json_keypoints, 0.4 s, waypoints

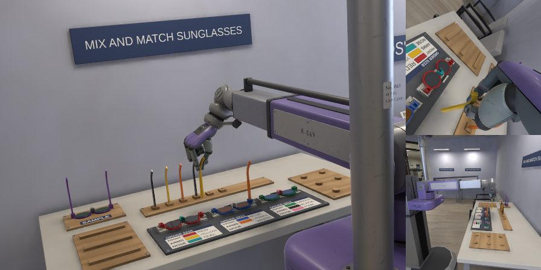R 717 122 149, 15 0 -99, -1 100 0, 0, tips 14 40 121, 17 53 120, 7 32 71, -7 29 64, -17 31 56. Base. Camera -443 560 534, 91 -36 -22, -39 -92 -10
{"arm": {"points": [698.3, 122.5, 267.2, 716.8, 112.4, 148.7, 716.5, 132.4, 148.6], "thumb": [13.6, 39.9, 121.0], "index": [17.1, 53.1, 120.2], "middle": [7.4, 32.0, 70.6], "ring": [-7.5, 28.7, 64.0], "little": [-16.8, 31.2, 56.4]}, "base": [0.0, 0.0, 0.000]}

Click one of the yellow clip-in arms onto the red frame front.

{"arm": {"points": [649.8, 150.7, 252.8, 667.8, 140.9, 134.2, 667.4, 161.0, 134.2], "thumb": [20.0, 66.7, 106.1], "index": [21.9, 28.6, 108.0], "middle": [7.4, 32.0, 70.4], "ring": [-7.7, 29.0, 62.9], "little": [-16.3, 31.2, 57.0]}}
